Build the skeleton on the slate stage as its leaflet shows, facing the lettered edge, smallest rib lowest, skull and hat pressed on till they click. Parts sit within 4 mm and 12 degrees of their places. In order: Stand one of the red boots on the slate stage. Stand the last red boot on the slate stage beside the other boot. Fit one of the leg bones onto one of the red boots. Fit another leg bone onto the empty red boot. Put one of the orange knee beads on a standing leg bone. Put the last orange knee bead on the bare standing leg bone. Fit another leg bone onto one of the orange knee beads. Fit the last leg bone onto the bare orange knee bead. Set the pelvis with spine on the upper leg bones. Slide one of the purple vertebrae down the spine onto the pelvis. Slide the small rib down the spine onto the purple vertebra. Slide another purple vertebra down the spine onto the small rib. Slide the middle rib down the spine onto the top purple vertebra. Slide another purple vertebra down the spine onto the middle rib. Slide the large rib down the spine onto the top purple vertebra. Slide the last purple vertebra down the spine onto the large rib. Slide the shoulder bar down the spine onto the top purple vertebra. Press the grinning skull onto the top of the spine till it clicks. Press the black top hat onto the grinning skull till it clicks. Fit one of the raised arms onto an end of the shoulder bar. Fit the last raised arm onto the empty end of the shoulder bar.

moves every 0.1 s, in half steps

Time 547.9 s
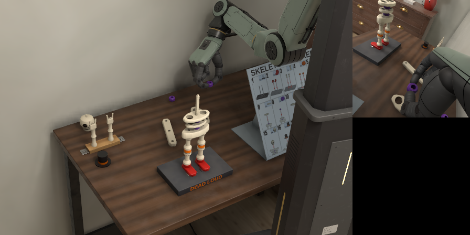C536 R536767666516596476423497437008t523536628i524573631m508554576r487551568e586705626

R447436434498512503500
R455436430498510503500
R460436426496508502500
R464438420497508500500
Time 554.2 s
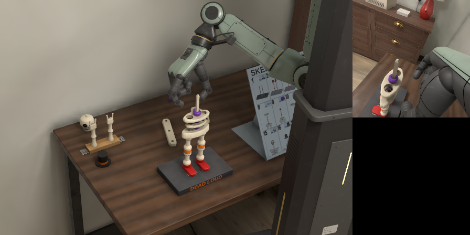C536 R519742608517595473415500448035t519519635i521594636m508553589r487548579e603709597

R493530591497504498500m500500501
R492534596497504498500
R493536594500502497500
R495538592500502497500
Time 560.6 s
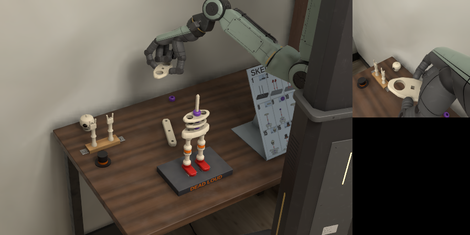C536 R497737639480591465417503556027t522524629i522588630m508553579r487551570e601709599

R526460417500534500500
R529464422500530500500
R529472432499526502500
R529476440499524502500
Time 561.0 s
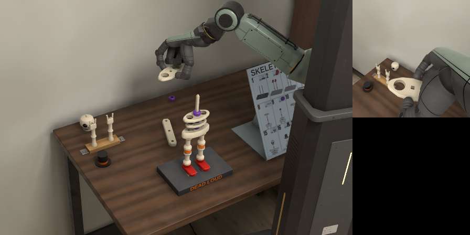C536 R503730623472591471432502573027t522524629i522588630m508553579r487551570e617708592

R528478441499522502500
R527480446500518500500
R528484451500516500500
R527486453500516500500
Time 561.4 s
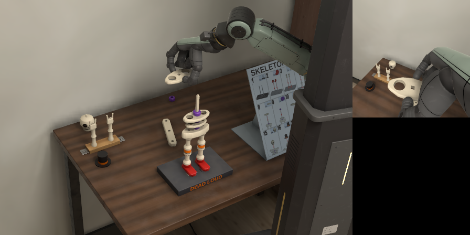C536 R509726612467591476444501583027t522524629i522588630m508553579r487551570e628705597

R529486454500516500500
R529488457500514500500
R531490458498514499500
R532492456498514499500
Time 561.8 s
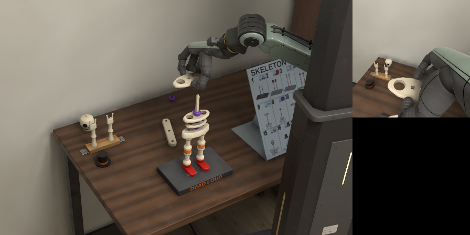C536 R516723602464591481454500589027t522524629i522588630m508553579r487551570e632704606

R532496456500512500500
R532502459500512497500
R525510469500510497500
R513520482
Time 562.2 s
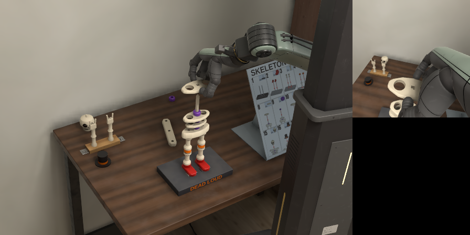C536 R522723595462591485462499592027t522524629i522588630m508553579r487551570e629704616

R505522494
R503512500498500499500
hold
hold
hold
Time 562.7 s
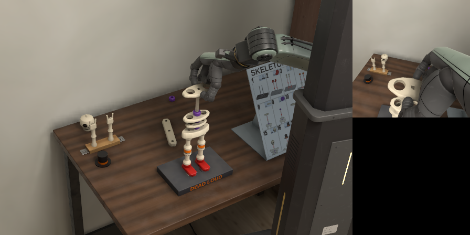C536 R522726594462591484462500593027t522524629i522588630m508553579r487551570e630703617

R498502499501500498500
R498502499502502497500
R498504499502502497500
R498504499502502497500
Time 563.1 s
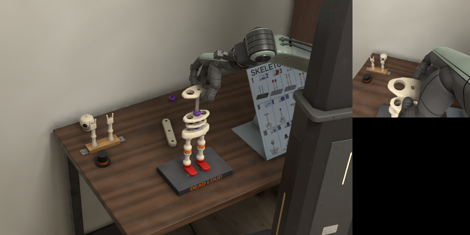C536 R522726594463592486463500593027t522524629i522588630m508553579r487551570e628704616

R501504498
R501506498
R500508500
R500508500
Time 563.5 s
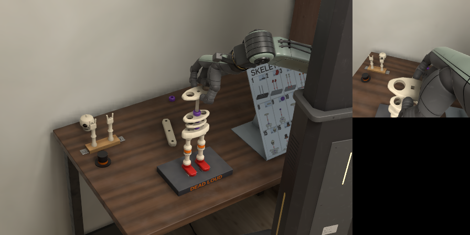C536 R522727594464592487464499593027t522524629i522588630m508553579r487551570e628704616

R500508500500502500500
R500508500
R500508500
R500508500
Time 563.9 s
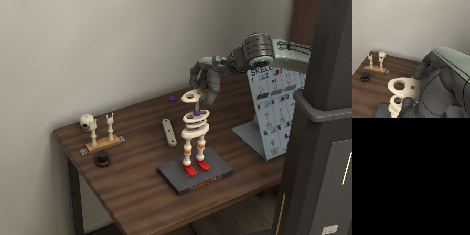C536 R522729594464592487464499593027t522524629i522588630m508553579r487551570e628704616

R500508500
Rt501503499i500496500
hold
hold
